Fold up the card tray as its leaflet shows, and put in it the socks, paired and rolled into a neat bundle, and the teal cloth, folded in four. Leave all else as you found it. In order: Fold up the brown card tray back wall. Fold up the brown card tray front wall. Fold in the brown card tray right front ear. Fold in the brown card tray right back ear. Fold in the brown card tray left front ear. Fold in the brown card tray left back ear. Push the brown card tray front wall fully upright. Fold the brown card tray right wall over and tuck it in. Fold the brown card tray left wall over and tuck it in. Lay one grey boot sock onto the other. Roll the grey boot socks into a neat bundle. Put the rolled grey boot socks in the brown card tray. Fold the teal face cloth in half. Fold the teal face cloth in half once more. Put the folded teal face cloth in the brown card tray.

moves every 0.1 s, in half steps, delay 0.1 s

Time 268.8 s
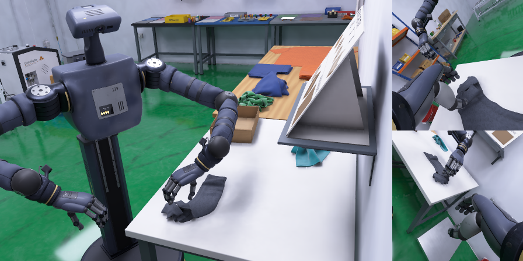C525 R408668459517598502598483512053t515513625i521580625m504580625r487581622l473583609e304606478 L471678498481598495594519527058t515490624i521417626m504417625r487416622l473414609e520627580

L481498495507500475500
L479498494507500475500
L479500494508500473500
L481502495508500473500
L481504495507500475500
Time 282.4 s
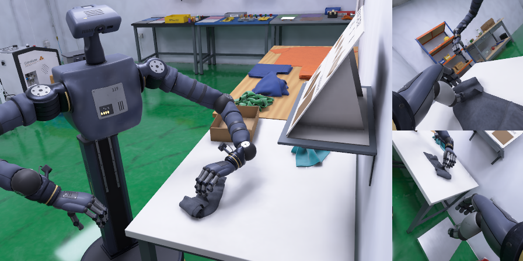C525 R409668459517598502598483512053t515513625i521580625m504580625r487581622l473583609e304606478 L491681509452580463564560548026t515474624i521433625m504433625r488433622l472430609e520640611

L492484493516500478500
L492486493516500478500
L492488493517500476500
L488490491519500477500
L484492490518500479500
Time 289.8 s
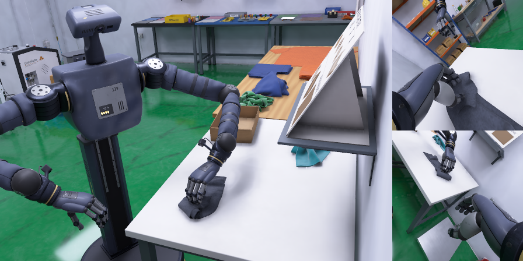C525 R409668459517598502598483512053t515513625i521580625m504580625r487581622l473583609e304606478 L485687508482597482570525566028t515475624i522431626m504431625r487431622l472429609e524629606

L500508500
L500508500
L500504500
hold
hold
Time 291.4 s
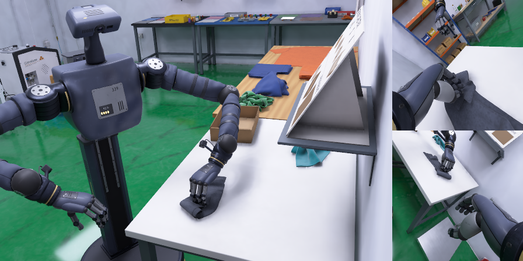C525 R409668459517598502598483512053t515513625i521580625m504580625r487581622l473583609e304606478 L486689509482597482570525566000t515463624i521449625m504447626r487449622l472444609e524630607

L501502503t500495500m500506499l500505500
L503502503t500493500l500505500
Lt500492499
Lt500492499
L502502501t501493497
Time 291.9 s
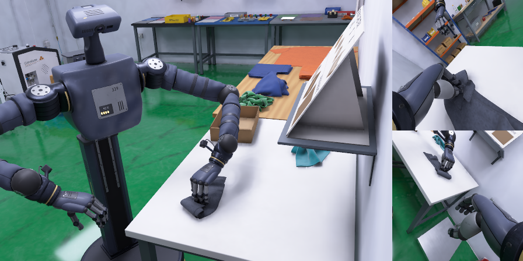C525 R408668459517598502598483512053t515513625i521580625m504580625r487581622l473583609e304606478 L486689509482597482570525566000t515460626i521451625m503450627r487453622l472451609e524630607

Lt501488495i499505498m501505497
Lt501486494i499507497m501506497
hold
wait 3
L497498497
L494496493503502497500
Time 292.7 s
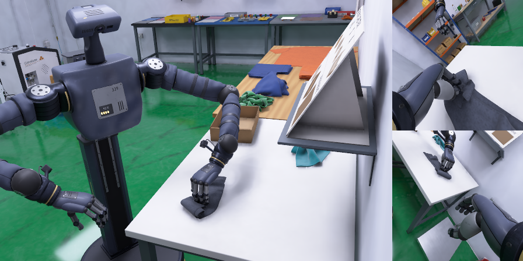C525 R408668459517598502598483512053t515513625i521580625m504580625r487581622l473583609e304606478 L487689509482597482570525566000t515458624i522450625m504450626r487453622l472451609e524630607

L490492488504502495500
L485490482505502493500
L485492482507502494500
L483494483507504494500
L485496484507504492500
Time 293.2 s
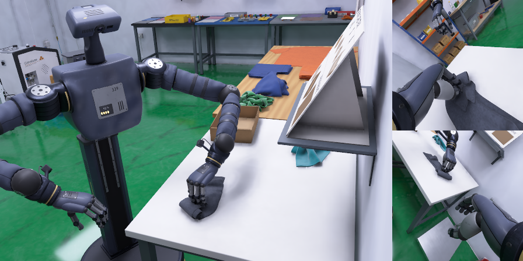C525 R409668459517598502598483512053t515513625i521580625m504580625r487581622l473583609e304606478 L484688506486598487573520566000t514458624i522450625m504451626r487453622l472451609e525628602

L483496483507502492500
L485498484507502494500
L483498483505504493500
L485498484505504493500
L485498484505502493500
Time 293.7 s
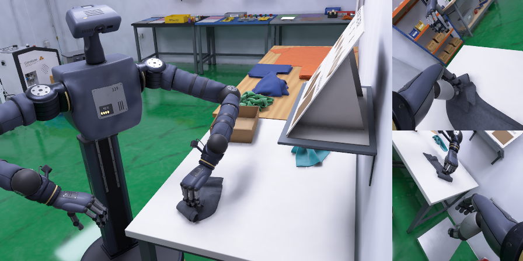C525 R409668459517598502598483512053t515513625i521580625m504580625r487581622l473583609e304606478 L479687502493599493576510564000t514458624i522450625m504451626r487453622l472451609e524626592

L488500485505502493500
L491500490504502495500
L493500495
hold
hold
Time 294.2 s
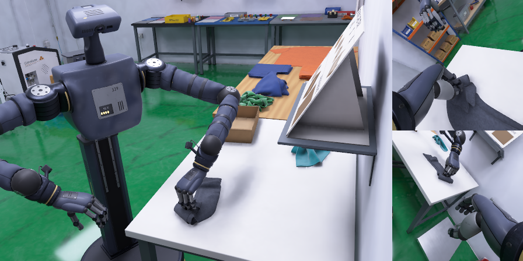C525 R408668459517598502598483512053t515513625i521580625m504580625r487581622l473583609e304606478 L477687499496600497577505563000t514458624i522450625m504451626r487453622l472451609e523625587

L501492498503500497500
L499486497507502494500
L495482496507502492500
L495484496505502491500
L497482497505502491500
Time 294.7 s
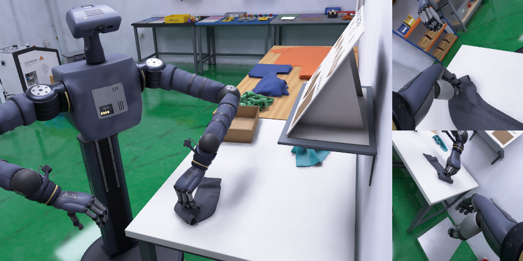C525 R409668459517598502598483512053t515513625i521580625m504580625r487581622l473583609e304606478 L477685499500600500578500563000t514458624i522450625m504450626r487453622l472451609e523623585

L497484497507500492500
hold
hold
hold
hold
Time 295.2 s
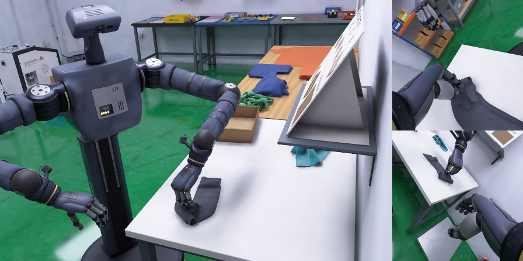C525 R408668459517598502598483512053t515513625i521580625m504580625r487581622l473583609e304606478 L476682498506600504578493562000t514458624i522450625m504450626r487453622l472451609e523620581

L500496500496502505500
L500492500492502510500
L500488500487502517500
L499486502484502522500
L500486500480502525500
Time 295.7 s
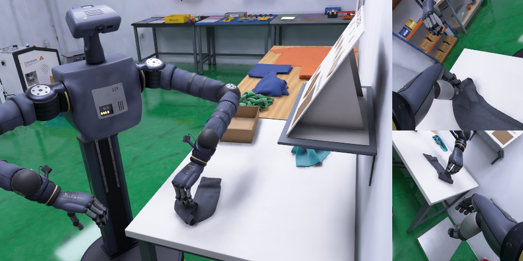C525 R408668459517598502598483512053t515513625i521580625m504580625r487581622l473583609e304606478 L476680498496600497579505561000t514458624i522450625m504450626r487453622l472451609e523621585

L500488500480502525500
L501490498480500525500
L500492500482500525500
L502494501483500524500t502488496
L500494500481500523500
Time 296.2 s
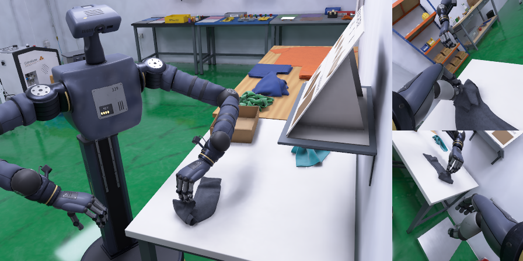C525 R408668459517598502598483512053t515513625i521580625m504580625r487581622l473583609e304606478 L475676497474594480575533557000t514458624i522450625m504450626r487453622l472451609e523630594

L500494500480500525500
L500496500482500525500
L500498500482500525500
L500498500483500524500
L499498502485500518500
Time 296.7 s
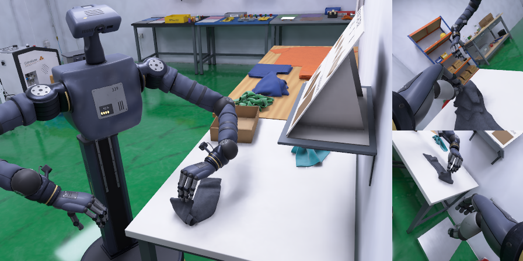C525 R409668459517598502598483512053t515513625i521580625m504580625r487581622l473583609e304606478 L474674496452580463563560548000t514457624i522450625m504451626r487453622l472451609e518642601

L499500502489500513500
L500500500493500508500
hold
hold
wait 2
L500502500499500502500
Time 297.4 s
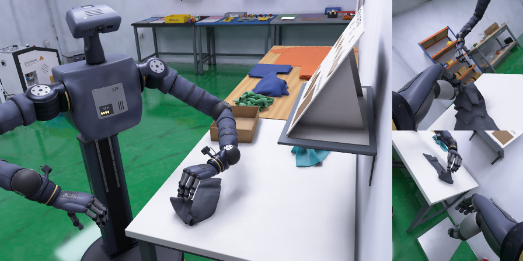C525 R409668459517598502598483512053t515513625i521580625m504580625r487581622l473583609e304606478 L474674496447574459559567545000t514457624i522450625m504451626r487453622l472451609e516645602

L500504500499500504500
L503508503495500507500
L505508504493500508500
L506510507492500510500
L508508507492500510500
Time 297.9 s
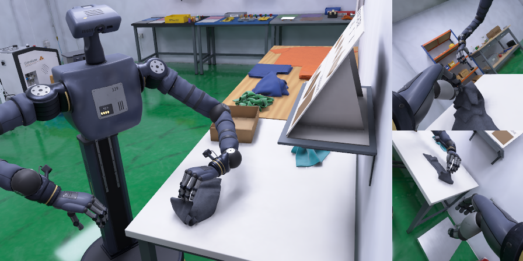C525 R409668459517598502598483512053t515513625i521580625m504580625r487581622l473583609e304606478 L475676497442569456555573541000t514457624i522450625m504451626r487453622l472451609e513649603

L510508508492500510500
L510508508493500508500
L515508512495500507500
L522506516498500506500
L525508520498500506500
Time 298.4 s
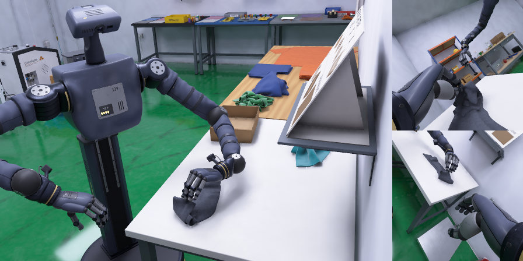C525 R408668459517598502598483512053t515513625i521580625m504580625r487581622l473583609e304606478 L479678499438562452549579538000t514457624i522450625m504451626r487453622l472451609e511652604

L525508520
L525510520
L523512519
L519514518501500498500
L516518514504500495500
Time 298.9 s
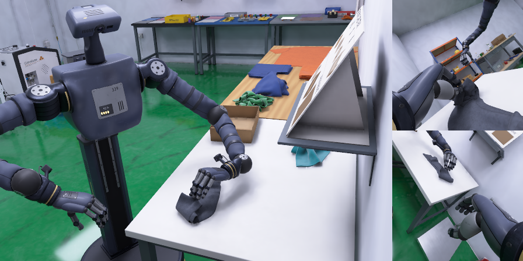C525 R409668459517598502598483512053t515513625i521580625m504580625r487581622l473583609e304606478 L485680505437561452548579537000t514457624i522450625m504451626r487453622l472451609e511652607

L511518510505500493500
L506514507504500495500
L503508503
hold
hold
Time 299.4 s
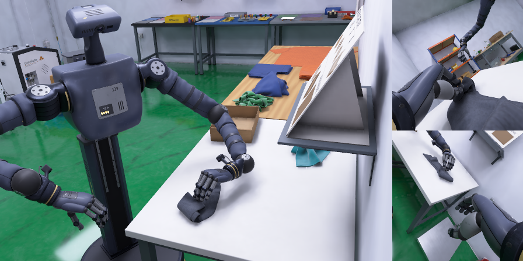C525 R409668459517598502598483512053t515513625i521580625m504580625r487581622l473583609e304606478 L487684506439564453551577539000t514457624i522450625m504451626r487453622l472451609e512651608

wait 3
L498502499505500493500
L496506499509500486500
L496506499512500485500
L499506497512500485500
L499506497512500485500
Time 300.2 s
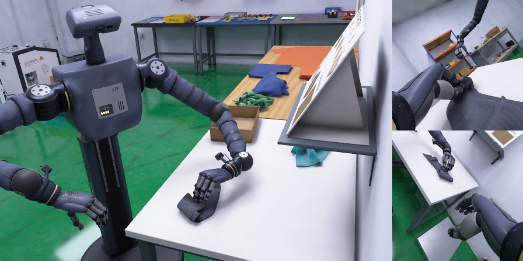C525 R409668459517598502598483512053t515513625i521580625m504580625r487581622l473583609e304606478 L486685506445572458557569544000t514457624i522450625m504451626r487453622l472451609e514648608

L498506499509500486500
L498504499505500491500
hold
hold
hold
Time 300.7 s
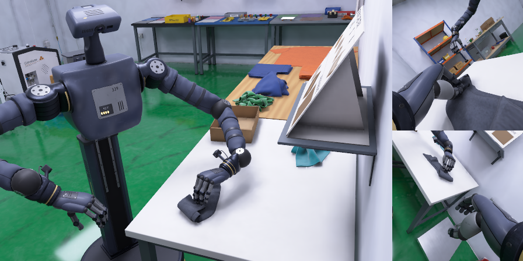C525 R409668459517598502598483512053t515513625i521580625m504580625r487581622l473583609e304606478 L486686506451579462563562548000t514457624i522450625m504451626r487453622l472451609e516645608

Lt502490497i499506498m500504498r500498500l500498500
Lt501498499i499499500m500498499r500493500l499495500
Lt501507500i500493500m500490500r500490500l499489500
Lt501511500i500490500m500488500r500488500l500487501
Li500490500m500491499l500491500
Li500495500r500495500l501495500
hold
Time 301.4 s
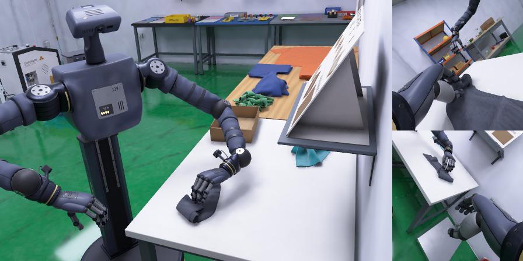C525 R409668459517598502598483512053t515513625i521580625m504580625r487581622l473583609e304606478 L486686506451579462563562548011t515466624i521440626m504439626r487440622l472438610e516646608

hold
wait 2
L501492503504500495500t500508500i500491500m500492500r500491500l500491500
L505484504508500490500t500516500i500484500m500485500r500487500l499485500
L506476502513500483500m500486501l500486500
L504472500516500480500r500491500
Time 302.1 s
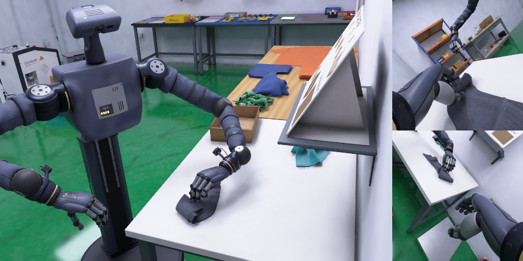C525 R409668459517598502598483512053t515513625i521580625m504580625r487581622l473583609e304606478 L487685506454582465565558549029t515475624i521431626m504431625r487431622l473428610e517643608

L500472494517500476500m500497500
L494476487519500477500
L492480482519500477500
L491484478517500476500
L488486474517500476500
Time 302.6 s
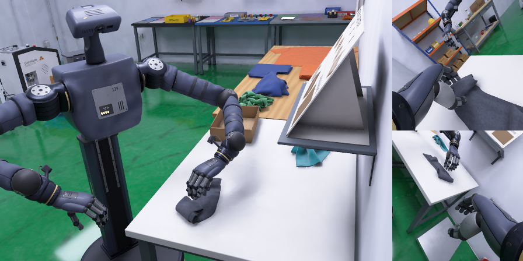C525 R409668459517598502598483512053t515513625i521580625m504580625r487581622l473583609e304606478 L487679504474595481575532557046t515484624i521423625m504422625r487422622l473420610e524630601

L487488476516500478500
L487492478516500478500
L487496478517500476500
L486498480517500476500
L483500481517500476500
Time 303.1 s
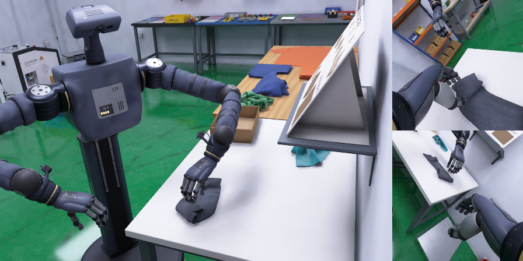C525 R409668459517599502598483512053t515513625i521580625m504580625r487581622l473583609e304606478 L484677498495600496579506561046t515484624i521423625m504422625r487422622l473420610e524623588

L481502482519500477500
L478502484519500477500
L478502485517500476500
L480504486515500478500
L483506489513500481500
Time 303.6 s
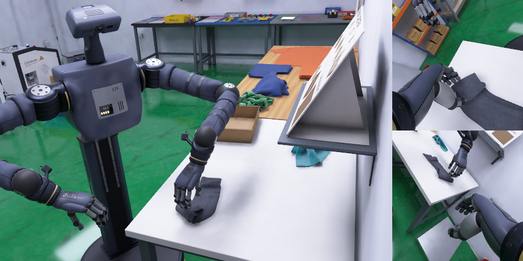C525 R409668459517598502598483512053t515513625i521580625m504580625r487581622l473583609e304606478 L480678495517598513578479559046t515484624i521423625m504422625r487422622l473420610e520617572

L486504493509500486500
L493502495505500493500
hold
hold
hold
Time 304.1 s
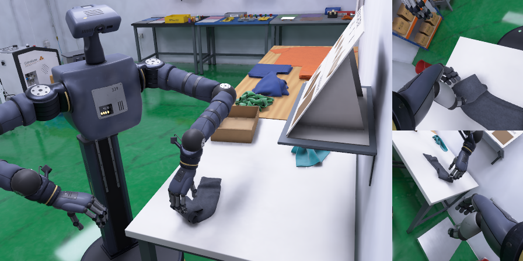C525 R408668459517598502598483512053t515513625i521580625m504580625r487581622l473583609e304606478 L478679493525595519575469558046t515484624i521423625m504422625r487422622l473420610e517615568

L496504499
L492508497503502499500
L491514497503502497500
L491518497503502497500
L492520497502502494500
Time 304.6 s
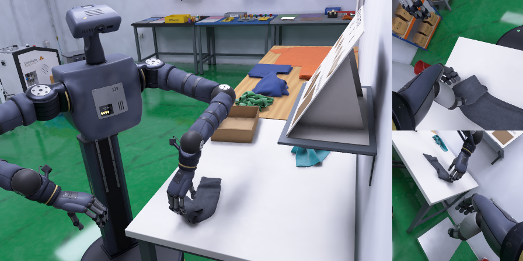C525 R408668459517598502598483512053t515513625i521580625m504580625r487581622l473583609e304606478 L476681493526594520576467557046t515484624i521423625m504422625r487422622l473420610e516617565

L494520500502502494500
L494522500
L496524500503500499500
L500520500503500499500
L501516503501500498500
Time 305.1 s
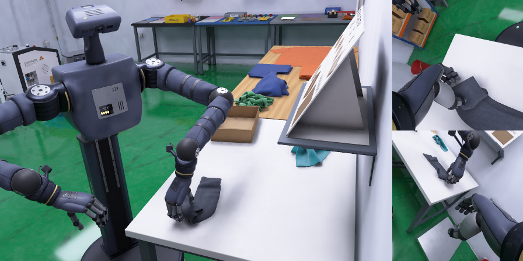C525 R408668459517598502598483512053t515513625i521580625m504580625r487581622l473583609e304606478 L475686493529593522575464555046t515484624i521423625m504422625r487422622l473420610e514618563

L508512507
L515506512
L515502512
L512502509
L507500505i499499500
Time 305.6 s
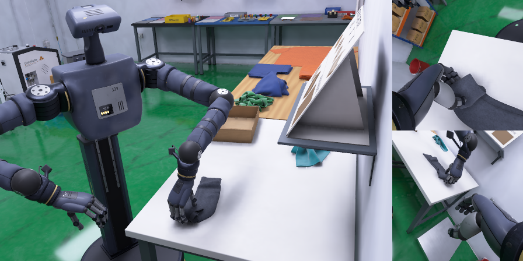C525 R408668459517598502598483512053t515513625i521580625m504580625r487581622l473583609e304606478 L477689494530593522575463555046t515484624i521423625m504422625r487422622l473420610e515619565

hold
hold
Li500499500
Lt500496500i500504500m500504500r500505500l500502500
Lt500495500i500505500m500505500l500503500
L500502500t500495500m500505500r500506500
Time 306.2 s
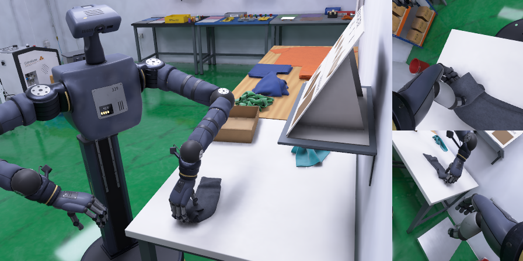C525 R409668459517598502598483512053t515513625i521580625m504580625r487581622l473583609e304606478 L478689495530593522575463555040t515481624i521426625m504426625r487426622l473422610e515619566

Lt500496500i500505500m500505500r500506500l500503500
Lt500496500i500505500m500505500r500506500l500503500
Lt500496500i500505500m500505500r500506500l500503500
Lt500496500i500505500m500505500r500506500l500503500
Lt500496500i500505500m500505500r500506500l500504500
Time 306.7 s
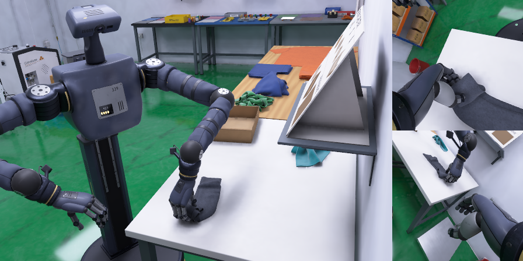C525 R409668459517598502598483512053t515513625i521580625m504580625r487581622l473583609e304606478 L478689495530593522575463555027t515476624i521433625m504433625r487435622l473426610e515619566

Lt500495500i500505500m500505500r500506500l500504500
Lt500495500i500505500m500505500r500506500l500504500
Lt500495500i500505500m500505500r500506500l500504500
Lt499495500i500506500m500505500r500506499l500505500
Lt499494500i500506500m500505500r500507499l500505500
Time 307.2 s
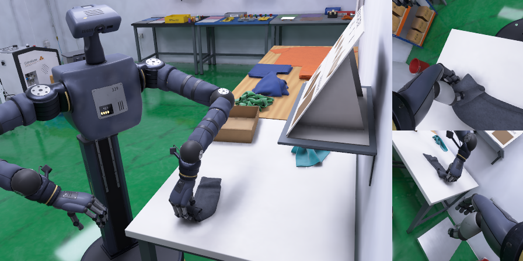C525 R409668459517598502598483512053t515513625i521580625m504580625r487581622l473583609e304606478 L478689495530593522575463555015t515470625i521440626m504440625r487443622l473432610e515619566

Lt500494500i500507500m500505500r500506500l500506500
Lt500493499i500507499m500506499r500505500l500506500
Lt500491499i500509499m500506500r500506500l500506500
Lt500496499i500509498m500506500l500506500
Li500504499m501507499l500506500
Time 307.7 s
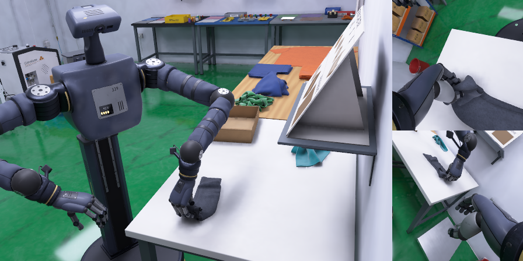C525 R408668459517598502598483512053t515513625i521580625m504580625r487581622l473583609e304606478 L478689495530593522575463555008t515469626i521446627m503447627r487452622l472443610e515619566

Lt501490498i500506498m501503498l500508500
Lt501484497i499506498m501503498
Lt501479494i499507497m500504497
Lt501479494i499508497
hold
L502500501
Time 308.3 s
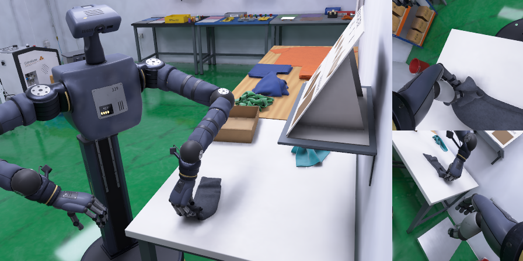C525 R408668459517598502598483512053t515513625i521580625m504580625r487581622l473583609e304606478 L478689495530593522575463555006t514469626i521449626m503448626r487452622l472451610e515619566

hold
hold
hold
hold
L501502503
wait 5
L502502501
hold
hold
hold
hold
L502502501
hold
hold
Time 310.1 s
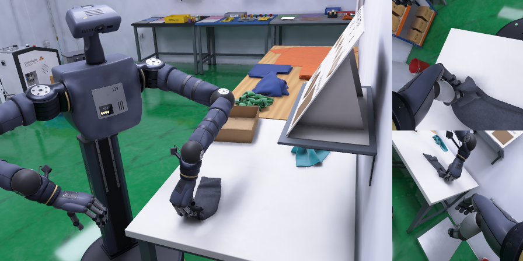C525 R408668459517598502598483512053t515513625i521580625m504580625r487581622l473583609e304606478 L479690495530593522575463555006t514469626i521449626m503448626r487452622l472451610e516620566

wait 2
L501498503497500503500
L503494503493498508500e511498517
L505490504488496515500
L507486505484496520500
L509486505484496522500
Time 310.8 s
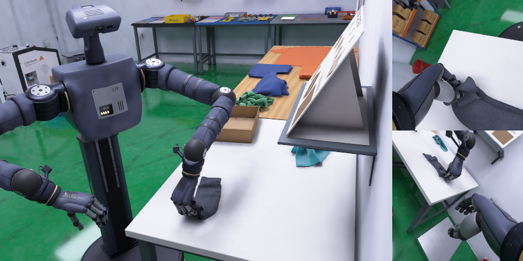C525 R408668459517598502598483512053t515513625i521580625m504580625r487581622l473583609e304606478 L479688496523596516576472558006t514469626i521449626m503448626r487452622l472451610e519620573

L506488507484494522500
L506488507484494522500
L507488509484494522500
L511488510482494519500
L511488510482492519500
